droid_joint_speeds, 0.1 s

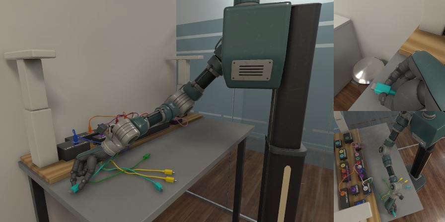R joints 42 1 -79 73 2 -47 106, 527 263 27, 5 60 -80, 100 -9 0, 4, tips 16 34 124, 16 60 125, 7 45 62, -10 43 56, -22 42 51. Torso joints 754. Base. Camera 77 720 402, 30 -92 -23, -95 -31 -1

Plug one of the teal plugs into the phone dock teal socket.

[0.04, -0.01, -0.13, -0.11, -0.04, 0.09, 0.16, 1.00, 0.000, -0.023, 0.013, 0.000, 0.014, 0.009, 0.000, 0.000, 0.000, 0.000, 0.000, 0.000, 0.000, 0.000, 0.000, 0.003, 0.000, 0.000, 0.00]
